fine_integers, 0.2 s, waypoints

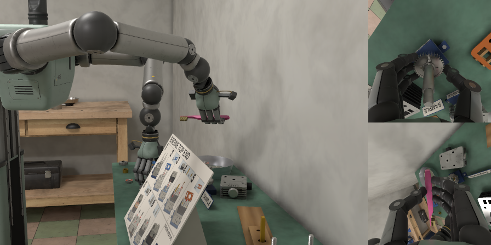R 663 -55 299, 30 66 -69, -19 -67 -72, 7, tips 0 -14 144, 23 11 145, 0 11 145, -23 11 146. L 436 13 51, 1 -1 -100, 55 84 0, 57, tips 0 36 145, 23 -31 146, 0 -38 147, -23 -29 146. Base. Camera 581 -1436 512, -2 99 -17, 100 2 1
66346,-5460,29943,-23160,3779,-2588,688,0,-1376,14401,2303,1085,14519,0,1082,14535,-2303,1065,14613,43558,1297,5137,8985,29999,-37,5712,0,3647,14493,2303,-3143,14586,0,-3835,14671,-2303,-2859,14583,0,0,0

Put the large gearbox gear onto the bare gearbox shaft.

66369,-5488,29953,-23164,3782,-2579,0,0,2018,12302,2303,-1021,13416,0,-1023,13432,-2303,-878,13665,43580,1289,5097,8974,29995,-37,5789,0,3722,14480,2303,-3242,14587,0,-3933,14674,-2303,-2963,14596,0,5,2
